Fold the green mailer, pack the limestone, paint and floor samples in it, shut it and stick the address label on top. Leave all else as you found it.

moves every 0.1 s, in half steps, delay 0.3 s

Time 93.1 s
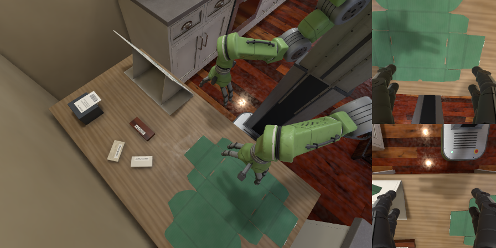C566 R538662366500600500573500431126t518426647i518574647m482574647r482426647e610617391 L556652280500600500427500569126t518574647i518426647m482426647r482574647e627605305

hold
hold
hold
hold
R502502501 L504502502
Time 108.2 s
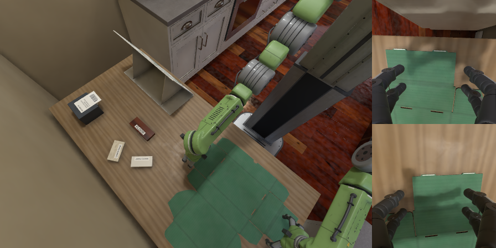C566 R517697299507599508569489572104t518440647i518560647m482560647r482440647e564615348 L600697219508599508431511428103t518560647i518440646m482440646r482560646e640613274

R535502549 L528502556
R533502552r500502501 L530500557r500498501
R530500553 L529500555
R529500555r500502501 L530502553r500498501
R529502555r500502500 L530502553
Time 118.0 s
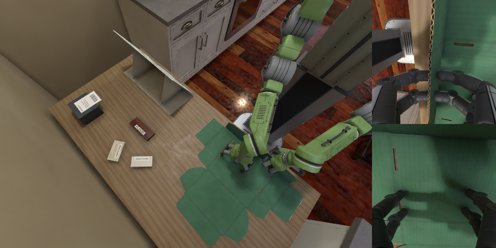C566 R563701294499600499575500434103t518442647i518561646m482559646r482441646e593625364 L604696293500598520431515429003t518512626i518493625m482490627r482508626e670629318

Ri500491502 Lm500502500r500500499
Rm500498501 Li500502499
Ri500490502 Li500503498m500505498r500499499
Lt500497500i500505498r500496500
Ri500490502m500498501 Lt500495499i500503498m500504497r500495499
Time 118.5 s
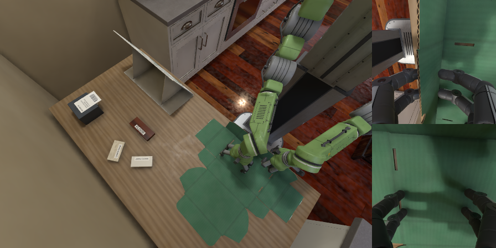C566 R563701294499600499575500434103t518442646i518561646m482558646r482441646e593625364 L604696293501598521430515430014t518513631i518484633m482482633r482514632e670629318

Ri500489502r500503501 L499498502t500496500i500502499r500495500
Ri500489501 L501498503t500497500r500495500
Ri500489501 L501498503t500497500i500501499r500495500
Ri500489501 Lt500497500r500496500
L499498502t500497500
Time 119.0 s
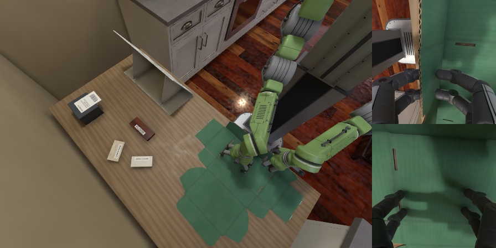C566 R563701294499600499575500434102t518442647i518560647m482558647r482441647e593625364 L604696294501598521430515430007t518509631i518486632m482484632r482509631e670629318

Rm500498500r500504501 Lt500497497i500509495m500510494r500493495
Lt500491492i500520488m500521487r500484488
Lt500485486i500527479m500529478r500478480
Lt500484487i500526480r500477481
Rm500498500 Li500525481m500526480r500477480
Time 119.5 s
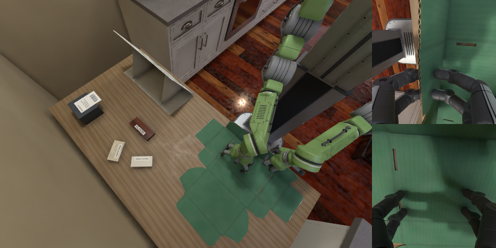C566 R563701294499600499575500434100t518442647i518558646m482558647r482441647e593625364 L604696294501598521430515430003t518506630i518487631m482485632r482503629e671629319

hold
Rr500505501 Lm500525481
Ri500492502
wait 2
R501512510t500505500i500491501m500494500r500506500 L505500503
R503504511t500511500i500487500m500489500r500511500 L507502504
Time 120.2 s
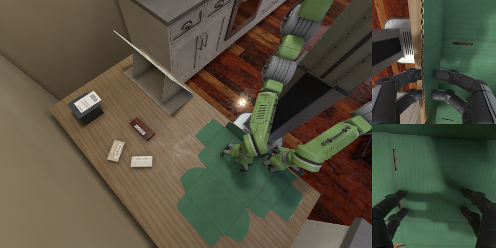C566 R563701294500600499576500435100t518442647i518558646m482557646r482441647e593625364 L604696294500598520430514430000t518505630i518489630m482487631r482504629e671629319

R508478511502502501500t500511500i500487500m500487500r500512500
R508448511502504501500t500508500i500487498m500487495r500512498 L507502504
R506430515501500503500t500504500i500488490m500488489r500512491
R505436523499492502500t500503499i500487485m500487486r500513487 L503502504
R496456532498480499500t500505494i500491487m500496493r500511487 L500502500
R486476538498468499500t500508490i500497493m500497494r500504493 L496502498
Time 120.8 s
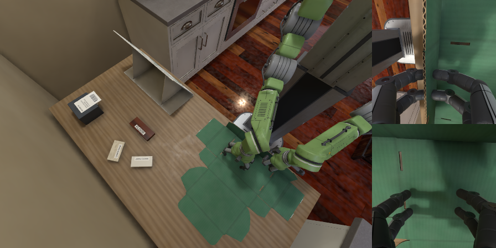C566 R564698295500600500575500434078t518453647i518547646m482546646r482452647e594624366 L604696294500598520430514430000t518505629i518489629m482488630r482503628e672629319

R482486538498464499500t500510487i500499498m500498497r500502496 L495502497i500524483m500524483r500477481
R482488538498464499500t500512492i500495498m500494498r500505498 L492502498
R482488541497464501500t500515498i500482493m500482493r500518492 L492502498
R482488541497464501500t500497501i500501500m500501499r500499500 L492502498
R483488539497464501500t500497497i500504502m500504501r500495502 L493502496
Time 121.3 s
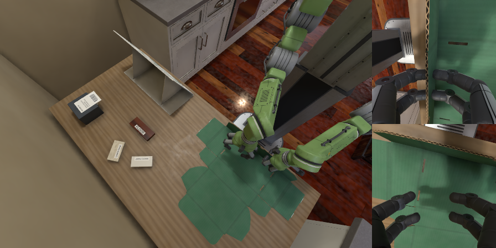C566 R562685304500600497587499451051t518464637i518532631m482532631r482468631e596623375 L604696294500598520430515430000t518504629i518489629m482488629r482504628e670629318

R482488538497462501500t500495497i500509504m500509503r500490504 L493502496m500523484r500476480
R482490538498462499500i500504501r500496501 L493502496
R483490539498464499500t500500499e507510517 L493502496e495498497
R484490537497464501500m500501500e504508509 L493502496e491504495
R486494534497464501500e508506514 L493502496e495504497
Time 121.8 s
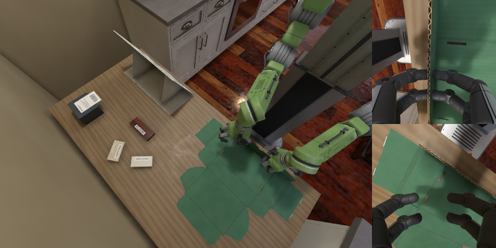C566 R557682314501600494599498484044t518469632i518529630m482529630r482471631e599624382 L602696293500598521430515430000t518504629i518489629m482489629r482504628e668629317

R490498531496464500500 L493502496
R494502528496464498500 L493502496
R496504525498464499500 L493502496
R496504525497464501500 L493502496
R496504525497464501500 L493502496
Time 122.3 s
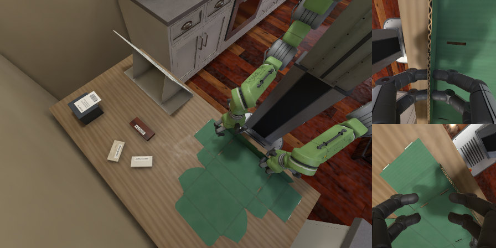C566 R553680324504600491598498519046t518469631i518531630m482531631r482469631e601626386 L600696291500598521430515430000t518504629i518489629m482489629r482503628e666629316

R496504525497464501500 L493502496t500487487m500523485r500476478
R496504525496464500500 L493502496
R496504525496464500500 L493502496
R497504523497468501500 L495502497
R498502517498472499500 L495502497
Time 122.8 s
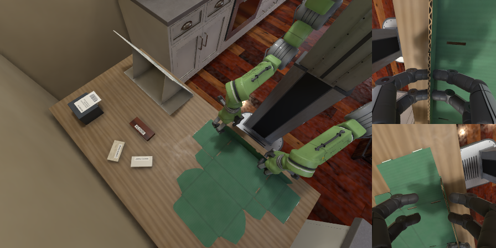C566 R552681331507599490586499552046t518469631i518531630m482531631r482469631e603628389 L598696290501598521430515430000t518504629i518489629m482489629r482503628e664629315

R499502511500484500500
hold
hold
hold
R504528497500502500500
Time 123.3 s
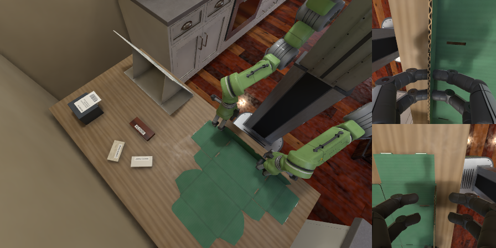C566 R551682336510599490569500573046t518469631i518531630m482531631r482469631e604628389 L596696289500598521430515430000t518504629i518489629m482489629r482503628e663629314

R504556493500504500500
R496564486500504500500 Lm500522486
R486556476
R471534457
R462510436
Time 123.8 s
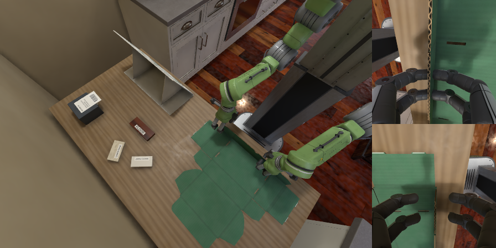C566 R551689335510599490570500572046t518469631i518531630m482531631r482469631e604630390 L596696289500598521430515430000t518504629i518489629m482489629r482503628e663629314

R470500422
R487498415
R513498418
R537496427
R558496447
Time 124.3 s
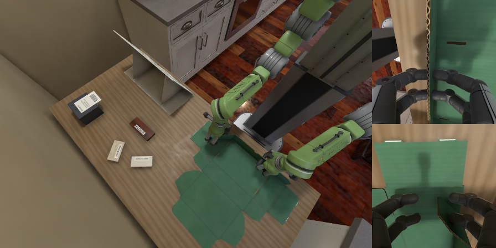C566 R543697319510599491570499571046t518469631i518531630m482532631r482469631e594631380 L596696289500598521430515430000t518503629i518489629m482489629r482504628e663629314

R566498467m500498500
R549500486m500499500
R523500495
R509500500 Lm500522487r500475477
Rm500501500
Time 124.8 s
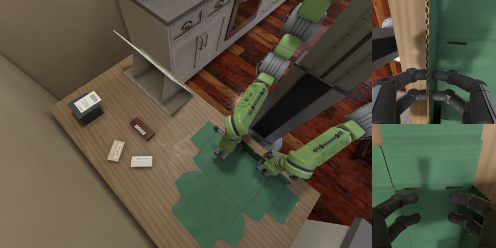C566 R555697304510599490570500571046t518469631i518531630m482530631r482469631e592630373 L596696289500598521430515430000t518503629i518489629m482489629r482503628e663629314

hold
hold
R496492500501510498500m500502500
R489486496501522494500
R483480493503528490500
R481476494503532490500
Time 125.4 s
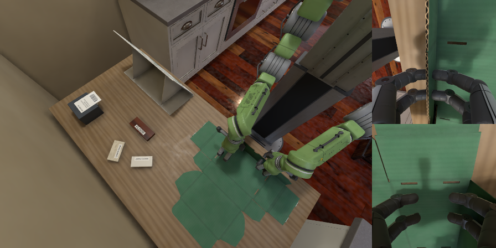C566 R557697303510599490571500571046t518469631i518531630m482530631r482469631e593630374 L596696289500598520430515430000t518503629i518489629m482488629r482503628e663629314

R479474493503534490500
R481476492504534489500
R480478491504534489500
R478482495503534490500
R474486497503534490500
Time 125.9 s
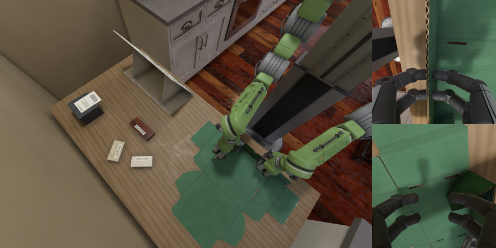C566 R552691302515598489586492550046t518469631i518531630m482531631r482469631e589628370 L596696289500598520430515430000t518503629i518489629m482489629r482503628e663629314

R472490501503536490500
R472494501505536491500
R470494500505534491500
R471494498503534490500
R470494500502534492500
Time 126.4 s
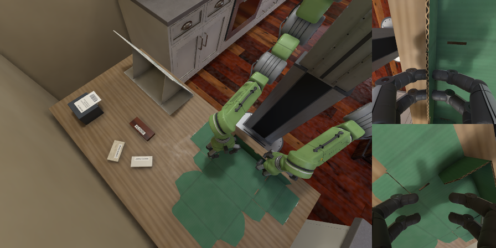C566 R546687300521597486597481518046t518469631i518531630m482531631r482469631e584624367 L596696289500598521430515430000t518503629i518489629m482489629r482503628e663629314

R472494501504534493500
R472492501505536491500 Lm500521488r500475476
R472494501503536490500
R472494501503534490500
R472494501505534491500
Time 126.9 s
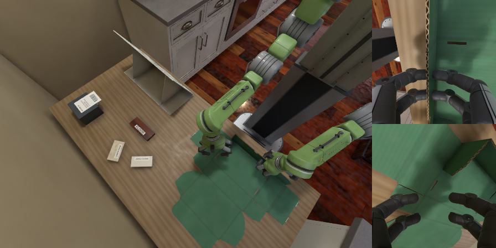C566 R538686300525595482595473485046t518469631i518531630m482531631r482469631e578621364 L596696289500598520430515430000t518503629i518489629m482489629r482503628e663629314

R470494500504534493500
R472494501504534493500
R472496501503534490500
R470508500500530491500
R468526501499524490500
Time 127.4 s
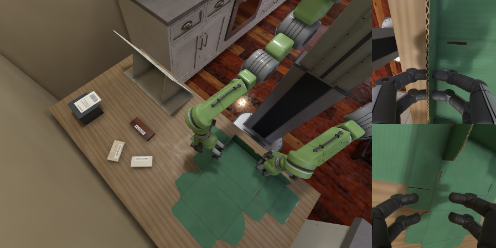C566 R530684299527594477582466454046t518469631i518531630m482531631r482469631e572618363 L596696289500598521430515430000t518503629i518489629m482489630r482503628e663629314

R472542501498514492500 L504498500504502502500
R478548499496504495500 L505492498506502506500
R488542500 L506486497510500507500i500524484m500521488r500475474
R499532502 L507482495512500511500
R507528499 L507480495512500511500
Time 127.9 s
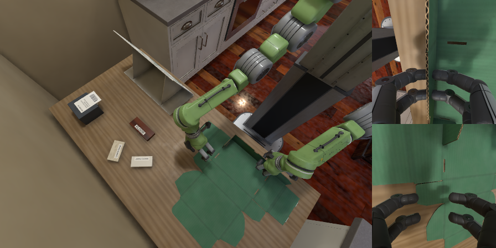C566 R521690299529591471565459436046t518469631i518531630m482531631r482469631e564616361 L596696289499598521430515430000t518503629i518489629m482489630r482503628e663629314

R510524494 L507482495510500510500
R518514484 L506488497510500507500
R527508476 L504494497507500504500
R531504472 L502498501
R528500474
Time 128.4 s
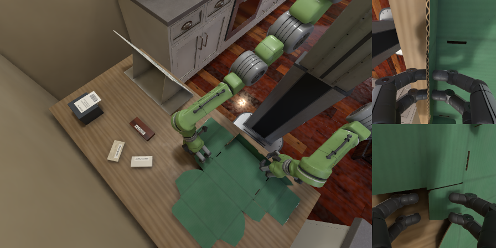C566 R520699299530591470564458436046t518469631i518531630m482531631r482469631e561617359 L597692288492595529429514431000t518504628i518489629m482489630r482503629e666628314

R517498486
R506498497 Lt500487489r500475472
hold
hold
hold
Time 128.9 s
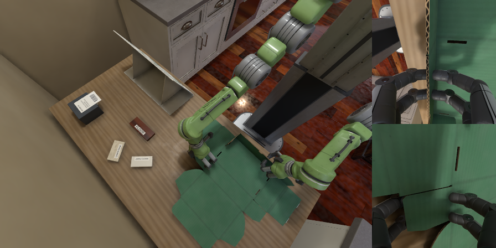C566 R526701292530591470565458436045t518469631i518531630m482531631r482469631e564618357 L597691288489594531429515432000t518504628i518489629m482489631r482503629e666628314

hold
L504500502
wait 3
R503494499 L500506504497500496500
R504490497 L498514508493500492500
R504486497502502501500 L495520509490500490500
R506484497504502502500 L493520508489500487500t500488490i500524485m500522486r500474471
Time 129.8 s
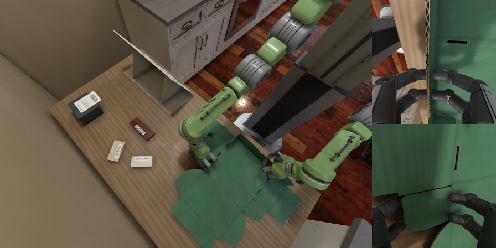C566 R526701292530591470565458436046t518469631i518531630m482531631r482469631e564618357 L598691288489594531429515432000t518504628i518489629m482489631r482503629e666628314

R515478490506500506500 L496516507490500490500
R522470480509500512500 L498510504492500493500r500475473
R535472469517500518500 L501506503
R545478459524500522500 L504504502499500497500
R552494451525500525500t500500499
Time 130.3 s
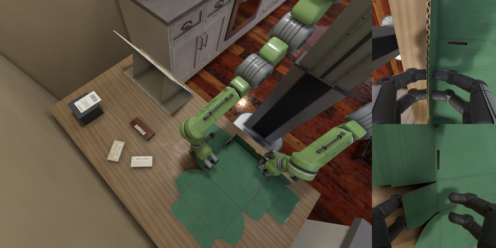C566 R528697291528592472565461435046t518469631i518531630m482531631r482469631e567618357 L596696289499598522430515430000t518504629i518489630m482489630r482503628e664629314

R551510448525500525500
R548532453523500521500t500501499
R543542459516500516500
R529538475507498508500
R516524488501498503500
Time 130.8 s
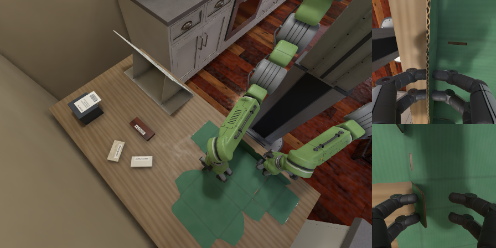C566 R539694280507599492570489429046t518468630i518531630m482531631r482469631e576615347 L596696289500598520430514430000t518504629i518489630m482489630r482503628e663629314

R506512497t500500501
Rr500501500
hold
hold
R500476516496500498500
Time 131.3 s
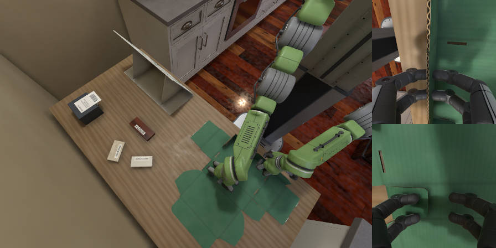C566 R545702274500600500571500430045t518469630i518531630m482531631r482469631e578613338 L596696289500598520430514430000t518504629i518489630m482489630r482503628e663629314

R501450532492500493500
R501436553490500490500e515522572
R499430568489500487500e515524577
R496434578490500485500e515516577 Le496504498
R493444585488500484500e513508573 Le498510499
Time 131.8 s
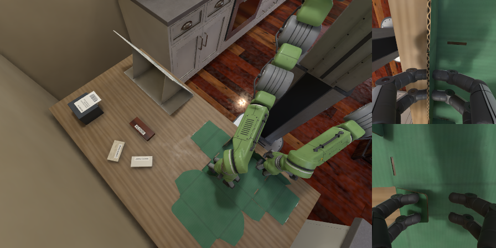C566 R545696278503600496571495430045t518469631i518531630m482531631r482469631e579616344 L596696289500598520430515430000t518504629i518489630m482489630r482503628e663629314

R483462589488500484500
R474478590490500485500
R464492592491500488500
R456502594491500488500
R454510593489500487500
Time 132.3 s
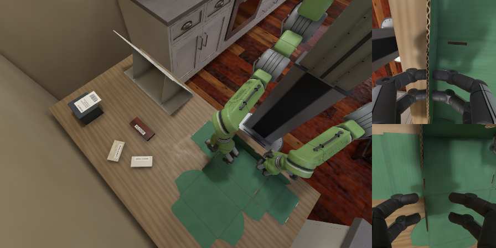C566 R543681297514598484569479431045t518469631i518531630m482531631r482469631e584620366 L596696289500598520430514430000t518504629i518489630m482489630r482503628e663629314

R454516589491500488500
R459530580492500489500
R463542569493500492500 L504502502503500499500
R473546549494500494500 L504496500505500503500
R484544530 L506490497508500507500
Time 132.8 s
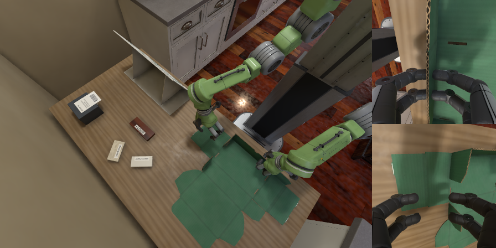C566 R530683324526593473566463434045t518469631i518531630m482531631r482469631e583621377 L596696289500598520430514430000t518504629i518489630m482489630r482503628e663629314

R495538513500500500500 L507484495511500508500m500522487r500474472
R504530502 L510482494512500511500
R506526497 L510482494512500511500
R511522492 L507484495512500511500
R518514483 L504490497510500507500
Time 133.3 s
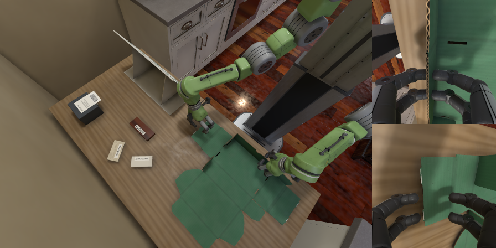C566 R525694333530590470564457436045t518469631i518531630m482531631r482469631e577624379 L597694289496597525429515431000t518504628i518489629m482489631r482503628e665629314

R528506474 L503494499
R531500472 L503496499504500502500
R529498477
R517496486
Ri500501501 Lt500488491m500522485r500474470
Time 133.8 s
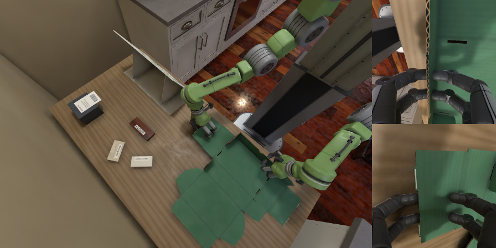C566 R529699329530591470564458436045t518469631i518531630m482531631r482469631e579625378 L598691288489594532428515432000t518504628i518489630m482489631r482503628e666629314

hold
hold
R504494497501500503500 L498506504497500496500
R506486497503500504500 L497514505493500492500
R507480495504500505500 L496518507490500490500
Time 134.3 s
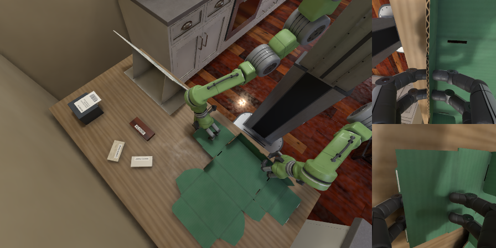C566 R532699326530591470564458436046t518469631i518531631m482531631r482469631e581626378 L598690288489594532428515432000t518504628i518489630m482489631r482503628e666629314

R507476495506500506500 L496520507490500490500
R512470491508500507500 L496518507491500488500r500475472
R518460484510500510500 L496514507491500491500
R531448472516500516500 L500508504496500495500
R545438459519500519500 L504504502499500497500
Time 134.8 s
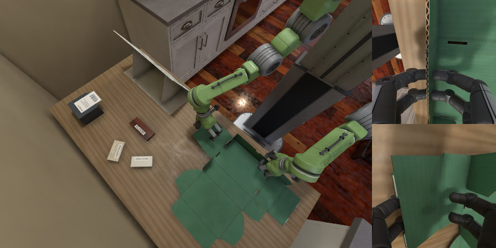C566 R533695325526593474566463434046t518469631i518531631m482531631r482469631e584625378 L597695289497597524429515431000t518504629i518489630m482488631r482503627e665629314

R555438448516498516500t500500499 L504504502
R558444443510498510500
R557448442506500506500
R551448448504500502500
R531440472 Li500524484r500475474
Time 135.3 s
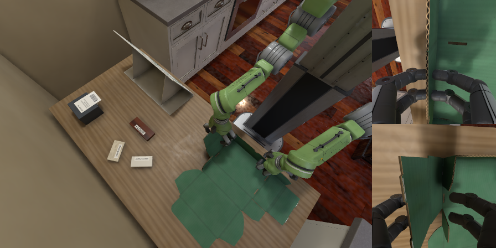C566 R544680315512599487570483430047t518469631i518531631m482531631r482469631e591622377 L596696289500598520430515430000t518504629i518489630m482488630r482503627e663629314

R511434492
R502456501
Ri500500499
hold
hold
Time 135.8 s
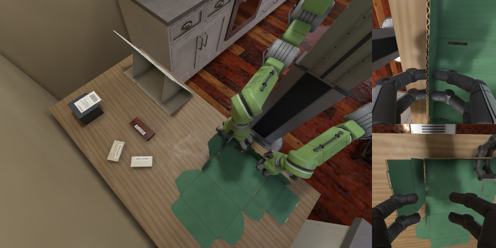C566 R552664306509599489570486430047t518469630i518531631m482531631r482469631e592616374 L596696289500598521430515430000t518504629i518489630m482488630r482503627e663629314

R505504503500490500500t500503500i500497500m500497500r500503500
R511508504499480502500t500504500i500497499m500497499r500503499
R516512504497472501500t500507498i500491497m500491497r500509497
R518514505497466501500t500501500i500499500m500498500r500502500
R518514505496464503500t500499501r500499501
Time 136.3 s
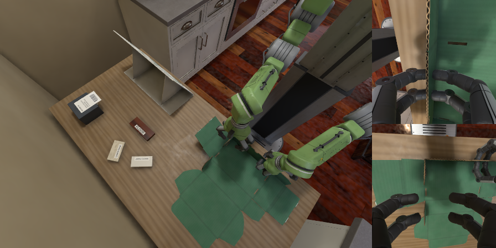C566 R553665306510599490574486434044t518470630i518530630m482530630r482471631e592615374 L596696289500598521430515430000t518504629i518489630m482488630r482503627e663629314

R519514503496464503500
R520514504497464501500i500501501e506516506
R519514506496464500500e506518506
R519514506496464500500 Li499524483r500475475e498496499
R518512505496464503500
